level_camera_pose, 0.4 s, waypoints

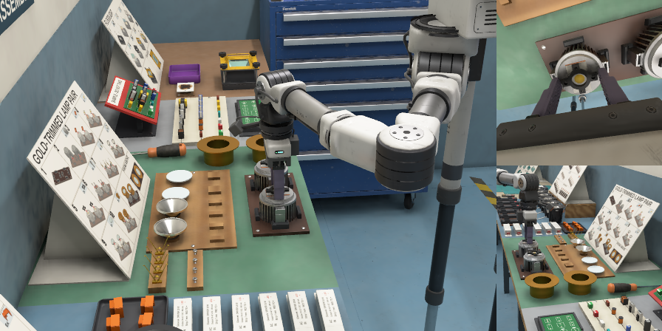R 46 660 1268, 1 100 0, -6 0 100, 58. Base. Camera 741, -1 43 90, 100 2 0
R512665567501600500494500600058 B500500500

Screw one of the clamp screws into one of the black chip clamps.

R511662567501600500494500600068
